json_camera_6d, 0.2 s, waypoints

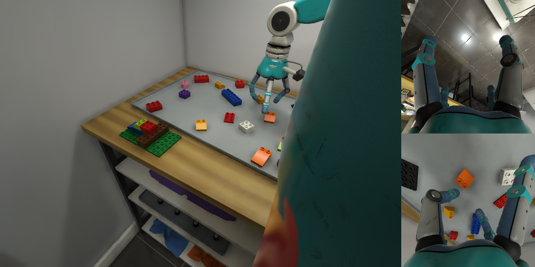R 202 -110 602, 0 77 64, -95 -20 24, 46, tips 0 -29 123, 95 0 110, 0 30 123, -95 0 110. L -295 473 -271, 0 77 64, 53 -54 65, 126, tips 0 73 123, 73 0 123, 0 -73 123, -73 0 123. Base. Head -58 40. Camera 375, 0 -77 -64
{"right": {"position": [0.202, -0.110, 0.602], "rotation": [-0.312, 0.605, -0.732, -0.950, -0.202, 0.238], "gripper": 0.046, "thumb": [0.000, -0.029, 0.123], "index": [0.095, 0.000, 0.110], "middle": [0.000, 0.030, 0.123], "ring": [-0.095, 0.000, 0.110]}, "left": {"position": [-0.295, 0.473, -0.271], "rotation": [-0.848, -0.341, 0.406, 0.531, -0.543, 0.651], "gripper": 0.126, "thumb": [0.000, 0.073, 0.123], "index": [0.073, 0.000, 0.123], "middle": [0.000, -0.073, 0.123], "ring": [-0.073, 0.000, 0.123]}, "base": [0.000, 0.000, 0.000], "head": [-1.011, 0.697]}

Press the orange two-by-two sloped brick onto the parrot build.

{"right": {"position": [0.200, -0.111, 0.604], "rotation": [-0.312, 0.605, -0.733, -0.950, -0.199, 0.240], "gripper": 0.046, "thumb": [0.000, -0.029, 0.123], "index": [0.096, 0.000, 0.109], "middle": [0.000, 0.029, 0.122], "ring": [-0.096, 0.000, 0.109]}, "left": {"position": [-0.297, 0.472, -0.269], "rotation": [-0.848, -0.338, 0.409, 0.531, -0.543, 0.651], "gripper": 0.126, "thumb": [0.000, 0.073, 0.123], "index": [0.073, 0.000, 0.123], "middle": [0.000, -0.073, 0.123], "ring": [-0.073, 0.000, 0.123]}, "base": [-0.024, 0.000, 0.000], "head": [-1.010, 0.697]}
